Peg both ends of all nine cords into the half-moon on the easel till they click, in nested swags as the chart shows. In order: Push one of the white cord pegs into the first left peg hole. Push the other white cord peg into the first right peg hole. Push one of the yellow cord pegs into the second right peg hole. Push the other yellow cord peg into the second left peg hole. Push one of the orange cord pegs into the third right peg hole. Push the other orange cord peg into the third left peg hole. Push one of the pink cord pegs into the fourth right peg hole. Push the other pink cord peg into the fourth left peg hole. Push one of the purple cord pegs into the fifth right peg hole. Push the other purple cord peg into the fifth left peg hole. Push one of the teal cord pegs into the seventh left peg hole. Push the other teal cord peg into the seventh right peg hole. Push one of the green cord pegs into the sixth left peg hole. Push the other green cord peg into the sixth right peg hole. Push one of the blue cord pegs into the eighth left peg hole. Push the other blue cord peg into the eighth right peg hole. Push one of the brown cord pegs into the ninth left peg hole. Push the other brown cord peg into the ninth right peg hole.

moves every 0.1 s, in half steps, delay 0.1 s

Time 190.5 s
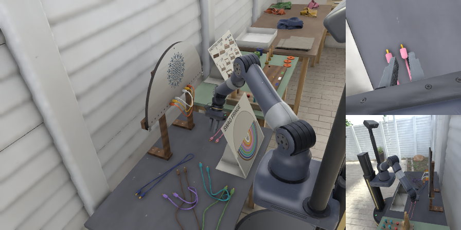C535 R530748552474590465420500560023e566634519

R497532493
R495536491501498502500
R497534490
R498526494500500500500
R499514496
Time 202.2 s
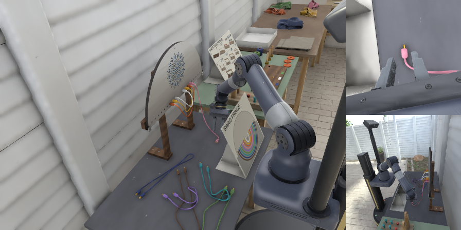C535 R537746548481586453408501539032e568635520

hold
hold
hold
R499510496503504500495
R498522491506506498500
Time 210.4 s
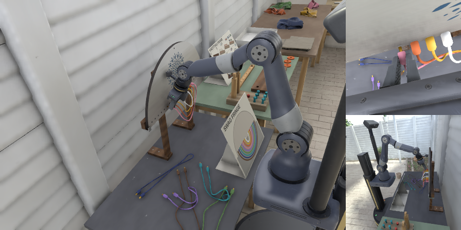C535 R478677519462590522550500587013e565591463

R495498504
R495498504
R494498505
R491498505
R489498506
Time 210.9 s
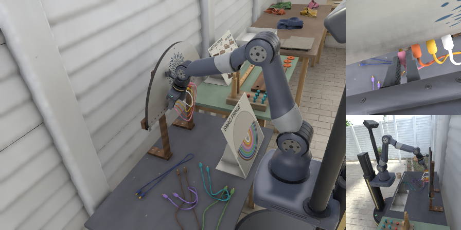C535 R477677519462590521550500587013e564591464

R488498507
R486498508
R483500511
R485498510503500503500
hold
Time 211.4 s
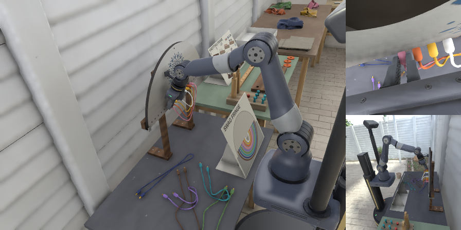C535 R476677520463590521550500587013e563592465

R488498507
R494498505
R497498503
R501498502
R504498499
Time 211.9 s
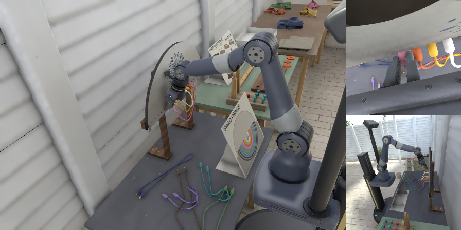C535 R476678520462590522550500587013e563592464

hold
R504498499
hold
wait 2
R503498500500500500510
R503498500500500500506
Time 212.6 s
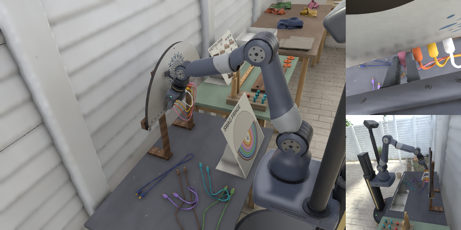C535 R476678520461590522550500587013e563592464

hold
hold
R503498500
R506492498
R511486494
R520478484
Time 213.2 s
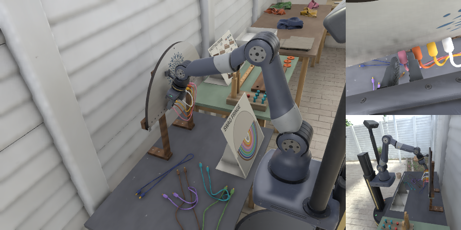C535 R476677520461590522550500587019e564591464

R525478470500502500504
R526498443500504500500
R523524420501504502500
R515544413501504502500
R509556416501506502500
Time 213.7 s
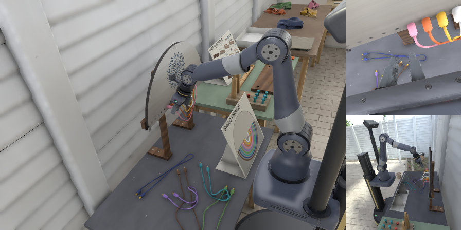C535 R482677505461589524552500585023e571588457

R505566417501506502500
R503568421501506502500
R500572426500506500500
R498576430498506501500
R497576433500506503500
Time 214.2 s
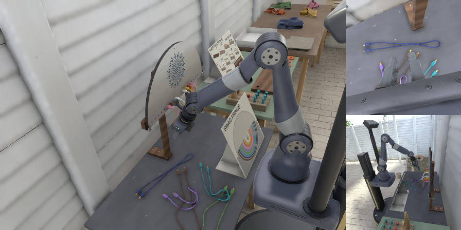C535 R482696484462589527557499582023e567588451

R497578433501506502500
R496580434500506503500
R496580437500508503500
R497580436500508503500
R496580434500506503500
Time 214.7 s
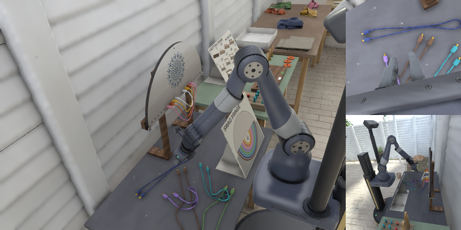C535 R480719465463588530562499578023e550595446

R495582440501506502500
R495584445501506502500
R493578459500506503500
R494568477
R494550492498502501500
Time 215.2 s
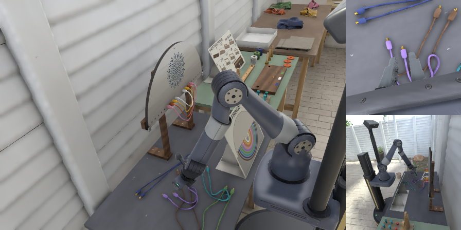C535 R478741451463587533566499575023e532610435

R496534501
R497514503
R501504502
hold
hold
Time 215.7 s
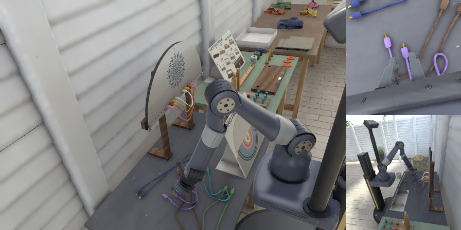C535 R477748450463587533566500575023e526617434

hold
hold
R503498503
hold
hold
R501498502
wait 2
R498510504501502502500
R495522507501504502500
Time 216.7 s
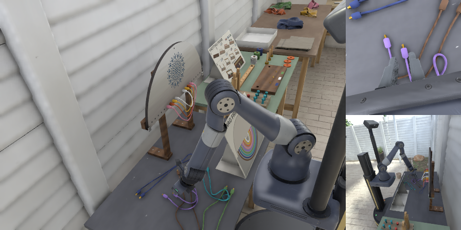C535 R477748451463587533567500575023e526617434

R493532508501506502500
R493538511
R495534509501502502500
R495526507
R497514503
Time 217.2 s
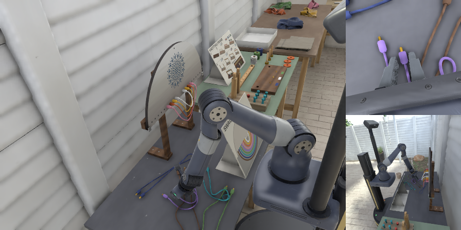C535 R475757453463586536569500572023e520625434

R500506503
R501500502
hold
hold
R503500500500500500477
hold
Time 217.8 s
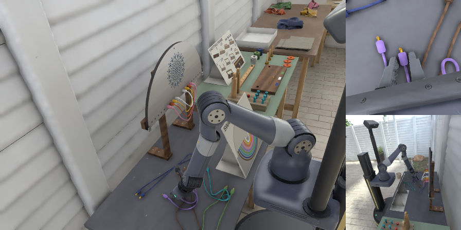C535 R474759453463586536569500572023e519627434

R501498502
hold
R501496502
R503482497
R507464497
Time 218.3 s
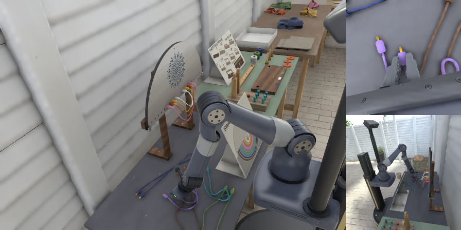C535 R474759453463586536569500572013e519627434

R514446492
R522434485
R527424479
R530420476
R531420475
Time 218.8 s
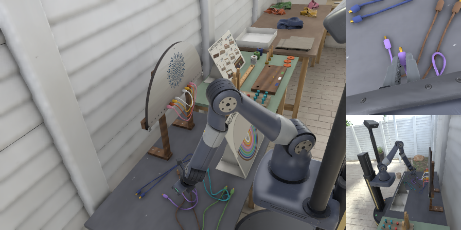C535 R478744449463586536569500572013e529614432

R533420474
R533420474
R532420477
R529418479499498498500
R525418480499496498500
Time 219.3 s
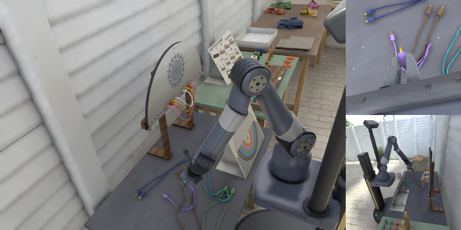C535 R487722442463586535569500572013e549597431

R520416484500494500500
R516414487500494500500
R511412491500496500500
R507412492500496500500
R505412493500494500500
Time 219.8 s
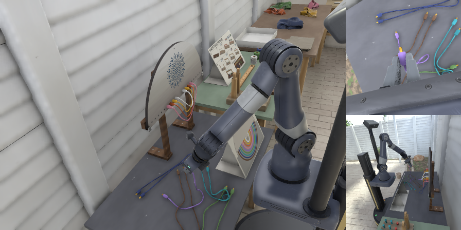C535 R492698437462586533566500575013e571587435

R505412496500494500500
R503410497500494500500
R503412497500494500500
R505410496500494500500
R505410496500494500500
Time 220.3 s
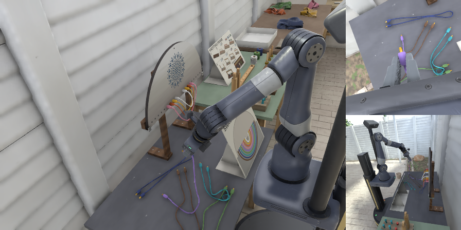C535 R493674435460586530561500579013e588583440

R503410497500494500500
R502410496500494500500
R503412497500496500500
R505410496500496500500
R505412496500494500500
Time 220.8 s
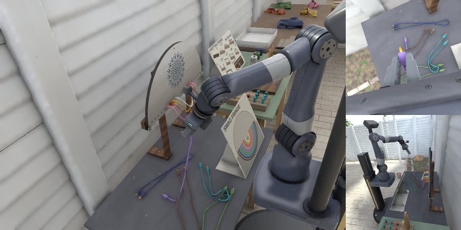C535 R494649434458586528556501583013e597583444

R502410496500494500500
R502412496500494500500
R505412496
R503424497501496502500
R502436499
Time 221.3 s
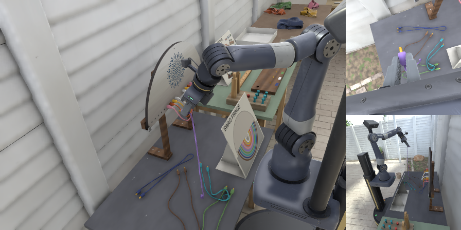C535 R495624432457587526552501585013e600583444

R502452499500498500500
R502468499
R501484502
hold
hold
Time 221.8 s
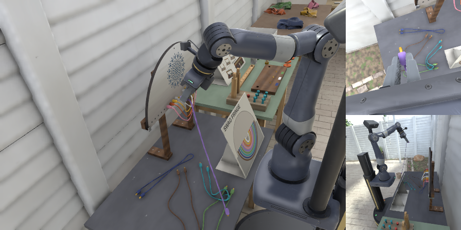C535 R495613432456586525550500586013e598583444

hold
hold
hold
R498500501
hold
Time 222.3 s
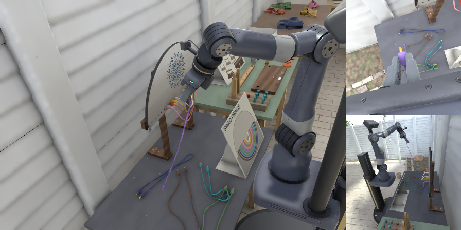C535 R495613432456586525550500586013e598583444

R501500502
hold
hold
hold
hold
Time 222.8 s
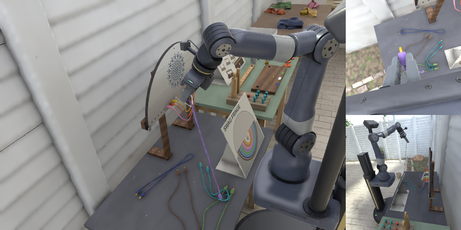C535 R495613432456586525550500586013e598583444

hold
hold
hold
hold
hold
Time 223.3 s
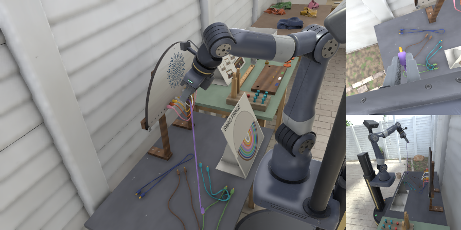C535 R495613432456586525550500586013e598583444

hold
hold
hold
hold
hold
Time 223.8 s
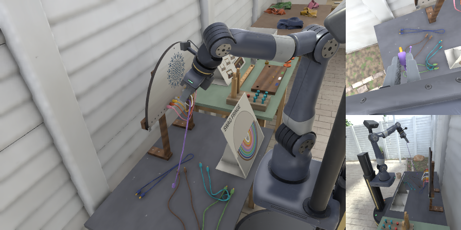C535 R495613432456586525550500586013e598583444

hold
hold
hold
hold
hold
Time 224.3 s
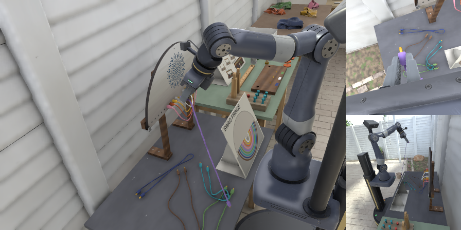C535 R495613432456586525550500586013e598583444

hold
hold
hold
hold
hold
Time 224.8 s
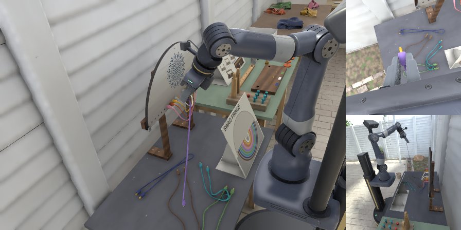C535 R495613432456586525550500586013e598583444

hold
hold
hold
hold
hold
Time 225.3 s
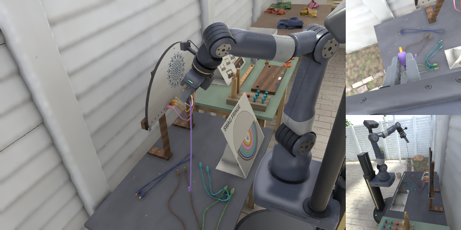C535 R495613432456586525550500586013e598583444

hold
hold
hold
hold
hold
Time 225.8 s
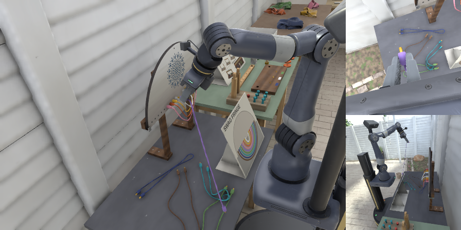C535 R495613432456586525550500586013e598583444

hold
hold
hold
hold
hold
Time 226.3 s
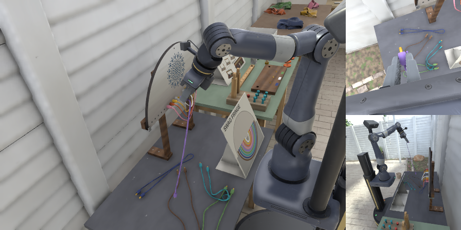C535 R495613432456586525550500586013e598583444

hold
hold
hold
hold
hold
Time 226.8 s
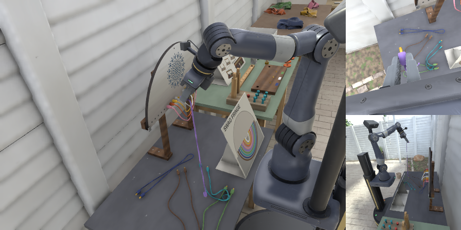C535 R495613432456586525550500586013e598583444

hold
hold
hold
hold
hold
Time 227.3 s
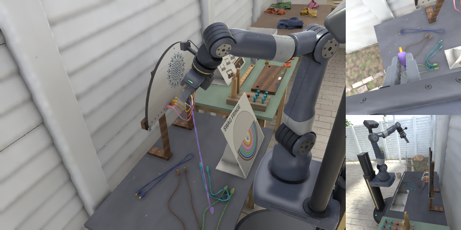C535 R495613432456586525550500586013e598583444

hold
hold
hold
hold
hold
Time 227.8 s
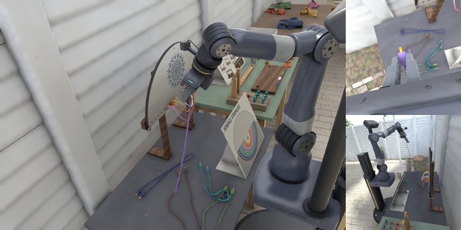C535 R495613432456586525550500586013e598583444

hold
hold
hold
hold
hold
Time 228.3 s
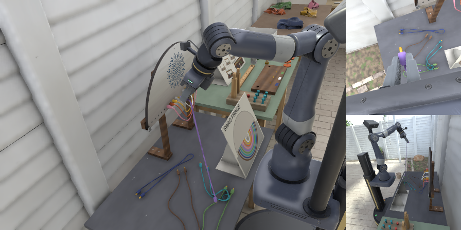C535 R495613432456586525550500586013e598583444

hold
hold
hold
hold
hold
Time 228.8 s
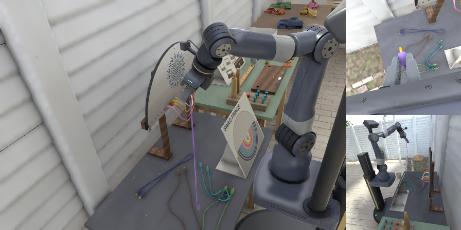C535 R495613432456586525550500586013e598583444

hold
hold
hold
hold
hold
